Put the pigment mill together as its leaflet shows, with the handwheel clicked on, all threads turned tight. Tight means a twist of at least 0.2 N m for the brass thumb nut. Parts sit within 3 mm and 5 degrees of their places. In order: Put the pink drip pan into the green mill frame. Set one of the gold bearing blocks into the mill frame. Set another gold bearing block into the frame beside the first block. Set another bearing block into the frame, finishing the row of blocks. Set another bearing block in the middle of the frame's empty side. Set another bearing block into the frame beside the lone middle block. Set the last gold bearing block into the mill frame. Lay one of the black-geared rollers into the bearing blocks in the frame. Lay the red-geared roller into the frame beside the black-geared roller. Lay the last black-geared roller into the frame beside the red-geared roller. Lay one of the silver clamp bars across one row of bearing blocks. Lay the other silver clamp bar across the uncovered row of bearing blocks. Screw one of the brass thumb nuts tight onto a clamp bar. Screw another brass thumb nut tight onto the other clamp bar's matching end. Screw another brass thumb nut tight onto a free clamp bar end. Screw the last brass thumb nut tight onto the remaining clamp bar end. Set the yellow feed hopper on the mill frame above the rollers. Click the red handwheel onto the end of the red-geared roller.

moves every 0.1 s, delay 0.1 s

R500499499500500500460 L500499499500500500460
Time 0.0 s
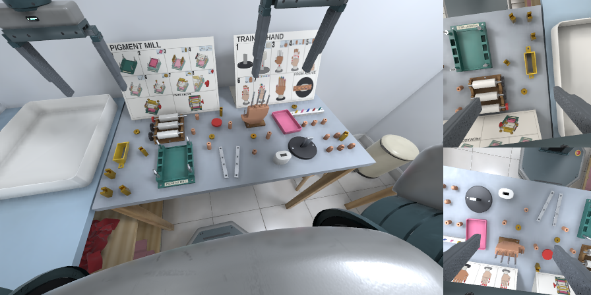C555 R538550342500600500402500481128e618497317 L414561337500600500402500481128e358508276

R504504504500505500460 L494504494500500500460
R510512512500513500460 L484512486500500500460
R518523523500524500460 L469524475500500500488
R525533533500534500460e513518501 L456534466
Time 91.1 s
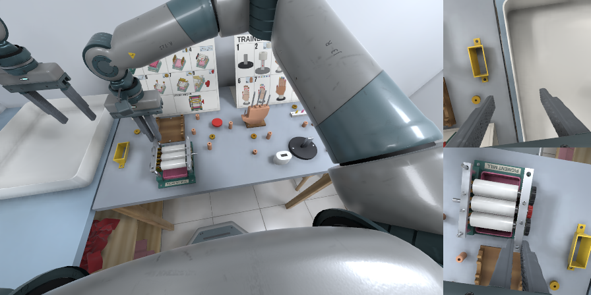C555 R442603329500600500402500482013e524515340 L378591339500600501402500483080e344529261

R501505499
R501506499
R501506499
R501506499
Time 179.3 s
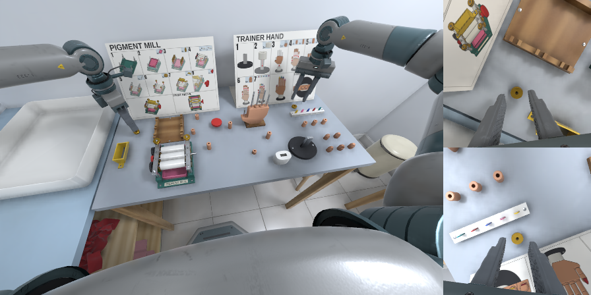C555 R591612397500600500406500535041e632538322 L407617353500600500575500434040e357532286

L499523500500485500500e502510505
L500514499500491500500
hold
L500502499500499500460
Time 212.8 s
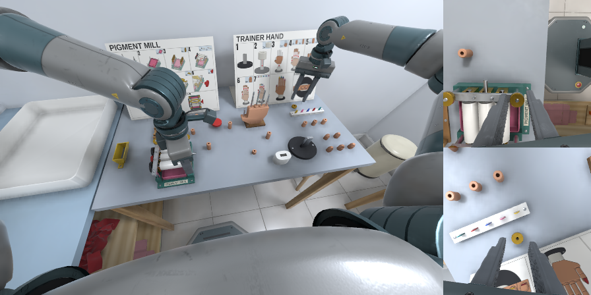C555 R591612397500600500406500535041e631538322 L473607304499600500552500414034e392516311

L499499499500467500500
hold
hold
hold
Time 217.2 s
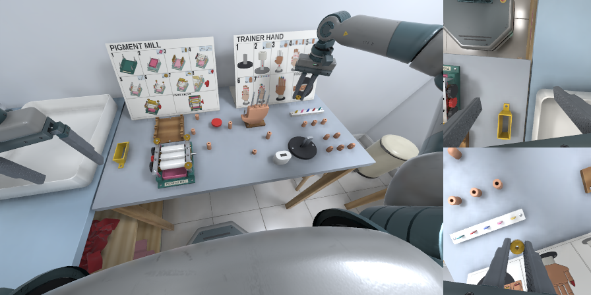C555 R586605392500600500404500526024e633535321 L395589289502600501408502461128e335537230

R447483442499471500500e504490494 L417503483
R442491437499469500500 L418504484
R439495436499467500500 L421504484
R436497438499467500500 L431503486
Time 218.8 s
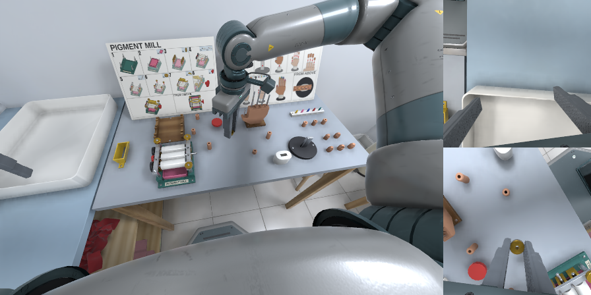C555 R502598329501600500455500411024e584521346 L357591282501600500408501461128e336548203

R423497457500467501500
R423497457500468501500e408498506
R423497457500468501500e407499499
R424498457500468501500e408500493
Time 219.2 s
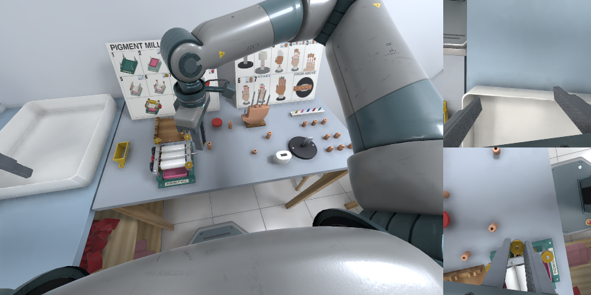C555 R478598316501600500488500401024e555520348 L357591282501600500408501461128e336548203

R427498458500469501500e414503489
R433499462500473501500e422506486
R442502467500478501500e434507485
R455509474500486501500
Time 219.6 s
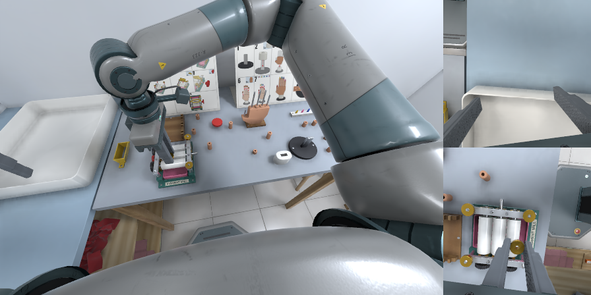C555 R456598304501600500519500402024e530521344 L357591282501600500408501461128e336548203

R468514481
R481513489
R491508494
hold
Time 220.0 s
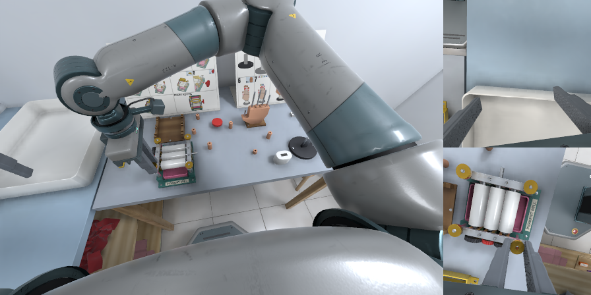C555 R448601300501600500525500403024e521523342 L357591282501600500408501461128e336548203

hold
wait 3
R502500500
R503500500 L502499500
hold
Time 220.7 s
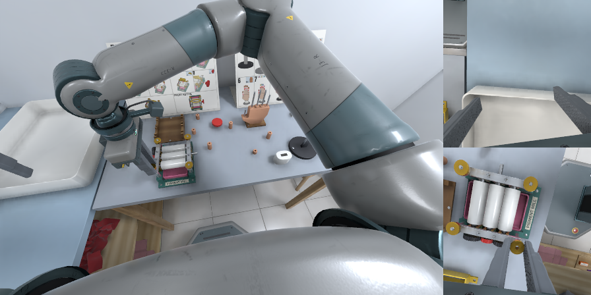C555 R448602299500600500525500403024e520524342 L357591282501600500408501461128e336548203

hold
L502498499
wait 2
R501500499
R501502500
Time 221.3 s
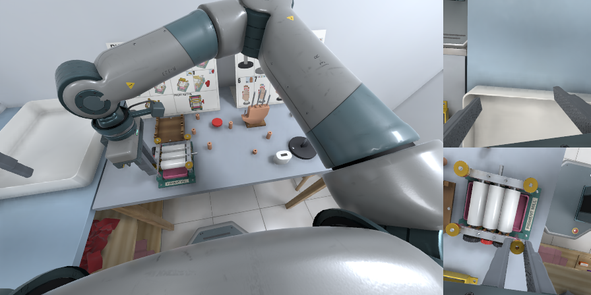C555 R448602300500600500525500403024e521524342 L357591282501600500408501461128e336548204

R501504500
R501505500
R501506499
R501506499
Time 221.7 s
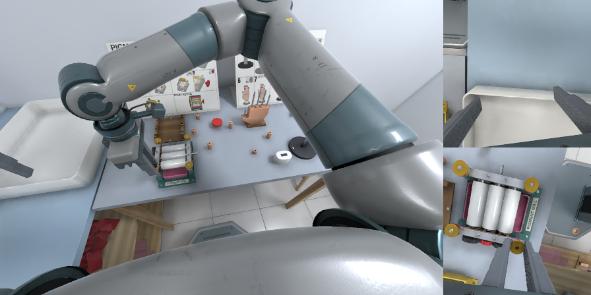C555 R448604300500600500525500403024e520525342 L357590282501600500408501461128e336548204

R502506499
R502505499
R502504499
hold
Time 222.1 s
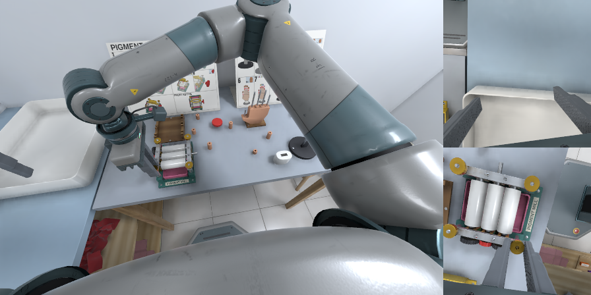C555 R448606300500600500525500403024e520526342 L357591282501600500408501461128e336548204

R502501499500500500500
hold
hold
R502500499500523500500
R501500499500547500500e498491497
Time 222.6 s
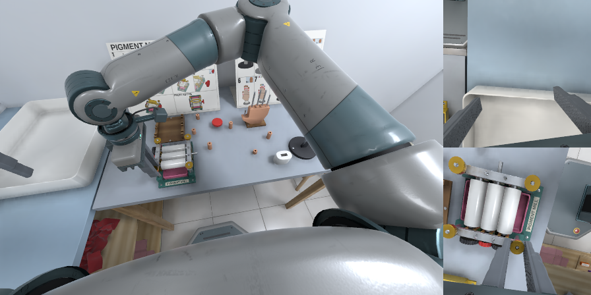C555 R448606300500600500525500403024e520526342 L357591282501600500408501461128e336548204

R501500499499568500500
R501500499499576500500
R501500499499579500500e498482494
R501500499499580500500
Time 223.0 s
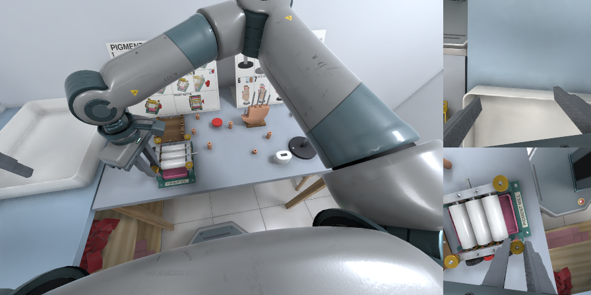C555 R448606300500600500459500409024e520522341 L357590282501600500408501461128e336548204

R501500499499580500500
R501500499500580500500
R501500499500580500500e496479491
R501500499500580500500
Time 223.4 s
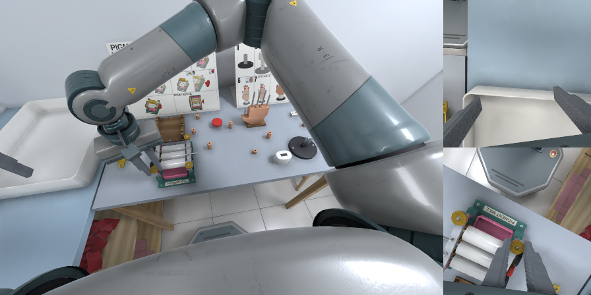C555 R448606300500600500404500471024e519515339 L357590282501600500408501461128e336548204

R501500499500580500500
R501500499500580500500e495476488
R501500499500580500500
R501500499500581500500
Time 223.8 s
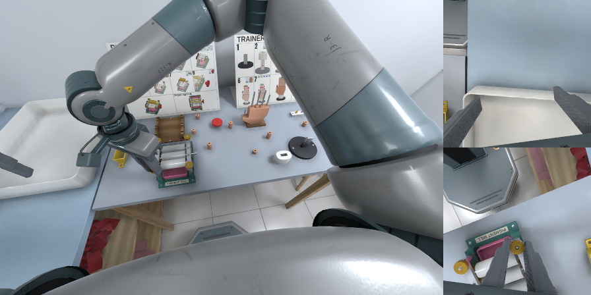C555 R448606300500600500415500553024e518508335 L357591282501600500408501461128e336548204

R501500499500583500500e493472482
R501500499500584500500
R501500499500584500500
R501500499501584500500e489469475
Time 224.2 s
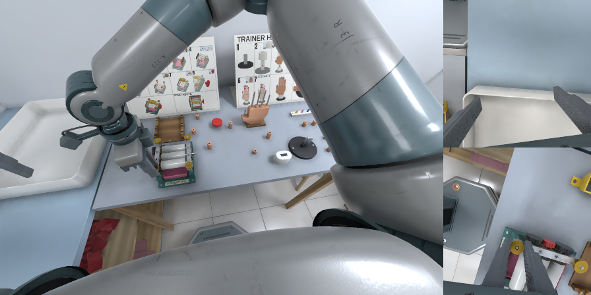C555 R448606300500600500488500599024e516499330 L357590282501600500408501461128e336548204

R501500500501584500500
R501500500501584500500e485467468
R501500500501584500500
R501500500501584500500
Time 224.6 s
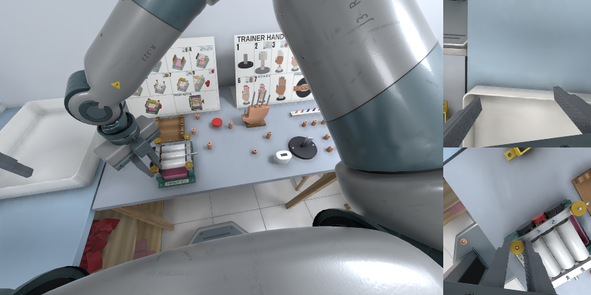C555 R448606300500600500570500571024e513489321 L357590282501600500408501461128e336548204

R501500500501582500500
R501500500500578500500e486481472
R501500500500567500500e492492487
R502500500500526500500e501508509
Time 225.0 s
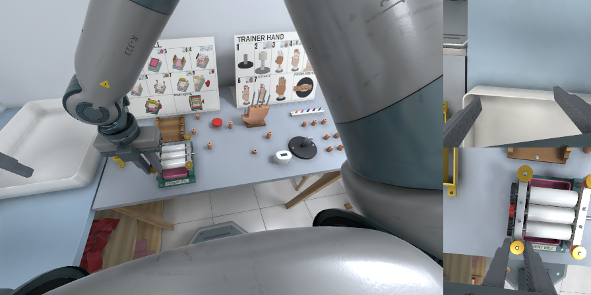C555 R448606300500600500600500493024e510481312 L357591282501600500408501461128e336548204

R502500500500480500510
R502500500500443500500
R501500500500425500500
R501499499501419500500
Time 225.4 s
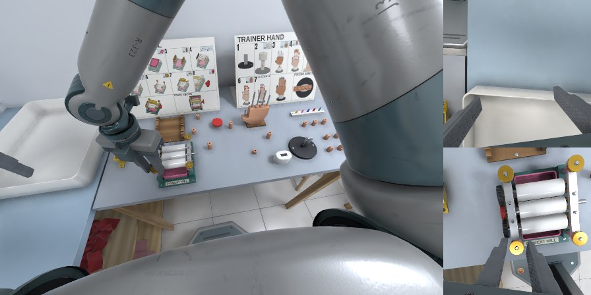C555 R448607300500600499600500508034e513488320 L357591282501600500408501461128e336548204

R500499499501417500500
R500499499501417500500
R500499500500417500500
R501499500500416500500e508533523
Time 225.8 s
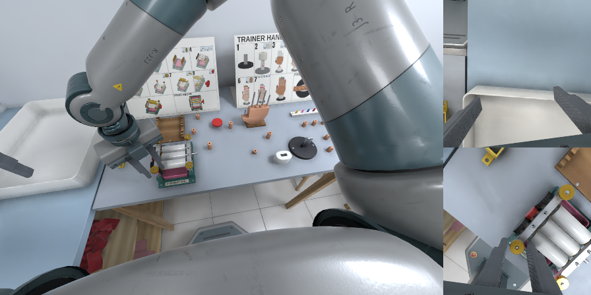C555 R448607300501600500557499582034e516498329 L357591282501600500408501461128e336548204

R501499500500416500500
R501499499500416500500
R501500499500417500500e505529516
R501500499500418500500
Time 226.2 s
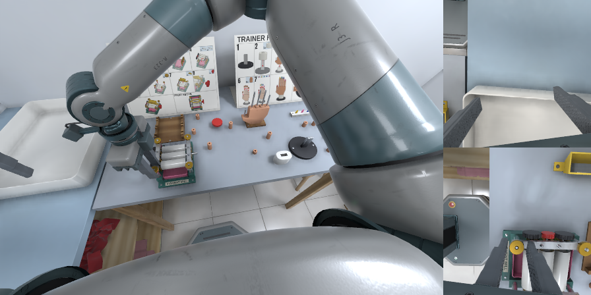C555 R448606300500600500471500596034e518508335 L357591282501600500408501461128e336548204

R501499499500419500500
R501499499500419500500e503525511
R501499499500420500500
R501499499500420500500
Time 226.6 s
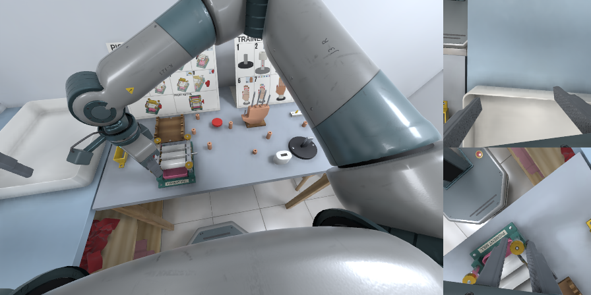C555 R448606300500600500408500539034e520515339 L357590282501600500408501461128e336548204

R501500499500420500500e501522508
R501499500500420500500
R501500500500420500500
R501500499500420500500
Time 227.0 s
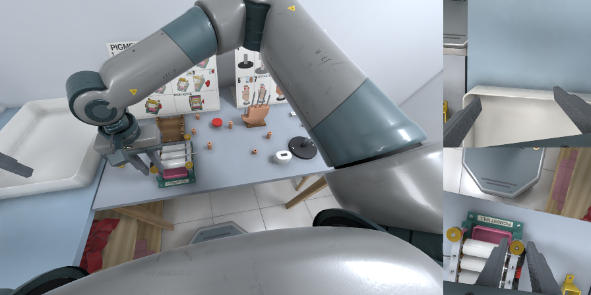C555 R448606300500600500410500456034e520522341 L357591282501600500408501461128e336548204

R501499499501420500500e499517504
R501499499501420500500
R502499499501420500500
R502500499500431500500
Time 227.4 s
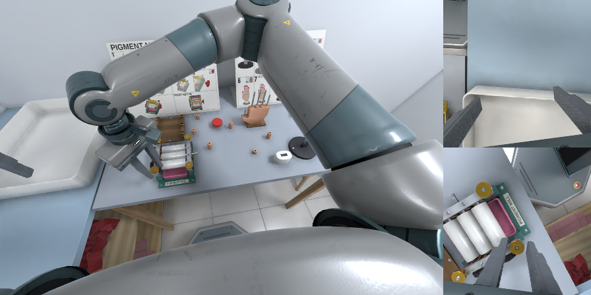C555 R448606300500600500474500403034e520527343 L357591282501600500408501461128e336548203

R501500500500453500500
R501499500
hold
hold
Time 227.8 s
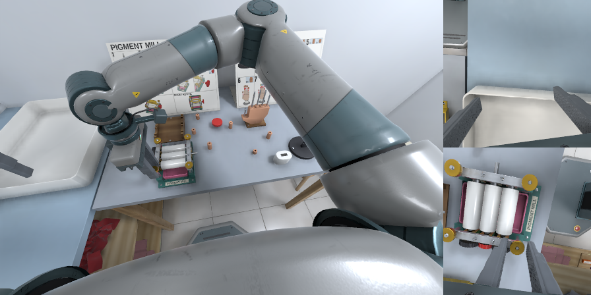C555 R448606300500600500524499403034e520530343 L357590282501600500408501461128e336548203

hold
hold
R501499499500524500467e498494498
R501499499501548500500
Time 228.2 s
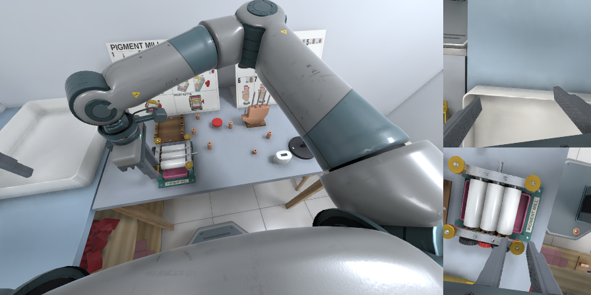C555 R448606300500600500522500402024e520530343 L357590282501600500408501461128e336548204

R501499499501568500500
R501499499501576500500e499483496
R501499499500578500500
R501499499500579500500
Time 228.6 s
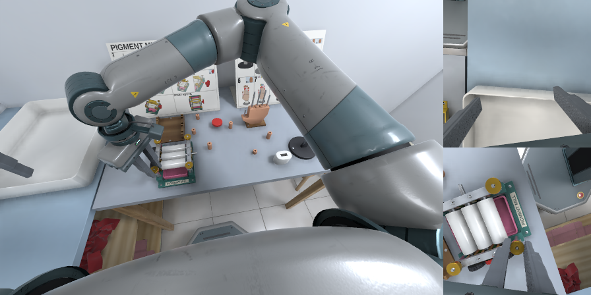C555 R448607300500600500449500414024e520525342 L357591282501600500408501461128e336548203

R501499499500580500500e498482494
R501499499500580500500
R501499499500580500500
R501499499500580500500
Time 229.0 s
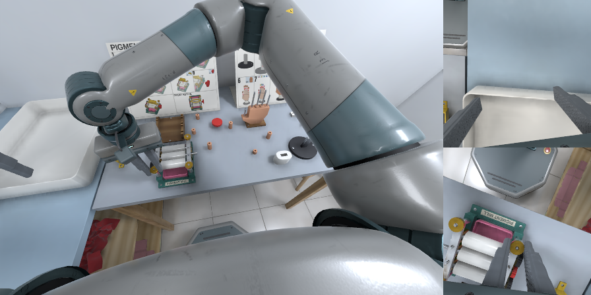C555 R448606300500600500402500482024e520519340 L357590282501600500408501461128e336548204

R501499499500580500500e496479491
R501499499500580500500
R501499499500580500500
R501499499500582500500e495476488
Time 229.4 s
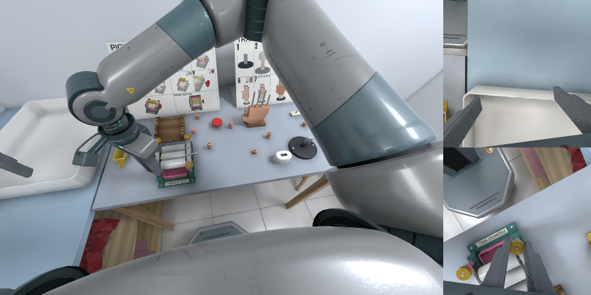C555 R448606300500600500422500562024e519513338 L357590282501600500408501461128e336548204

R501499499500583500500
R501499499500584500500
R502499499500584500500e493472483 L501499499
R502499499500584500500
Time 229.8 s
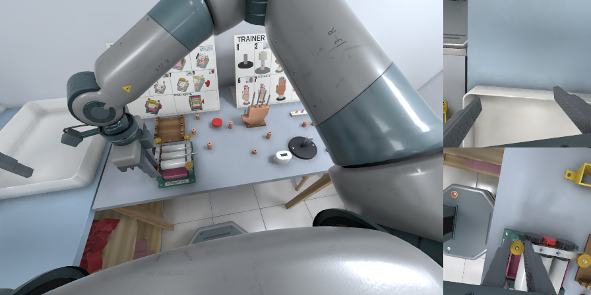C555 R448607300500600500499500600024e518504333 L357591282501600500408501461128e336548203

R502499499500584500500
R501499499500584500500e490469476
R501499499500584500500
R501499499500584500500
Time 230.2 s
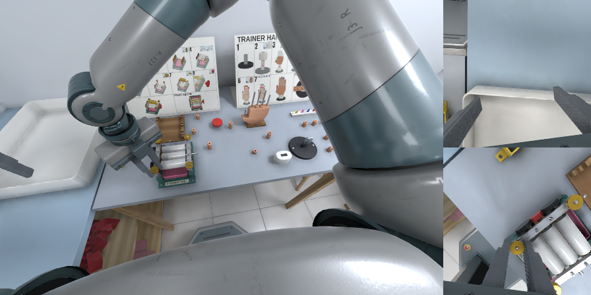C555 R448607300500600500584500555024e515495326 L357591282501600500408501461128e336548203

R501499499500584500500
R501499499500584500500e483467463
R501499499500562500500
R501499499500515500500
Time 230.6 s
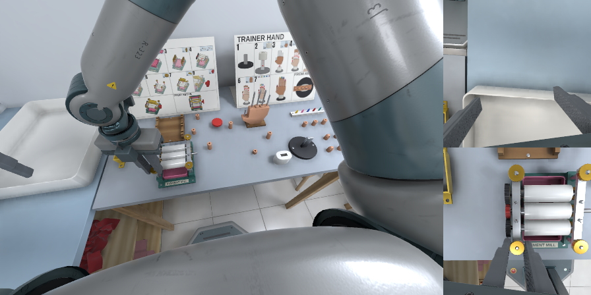C555 R448607300500600500599500483024e511485316 L357591282501600500408501461128e336548204

R501499499500469500510
R501499499500437500500
R502499500500422500500
R501499500500417500500
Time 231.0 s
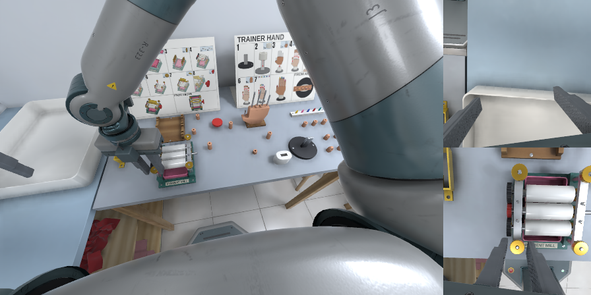C555 R448607300500600499596500527034e514490322 L357591282501600500408501461128e336548204

R501499500500416501500
R501499500500417501500
R501500500500417501500e507533522
R501500499500417500500
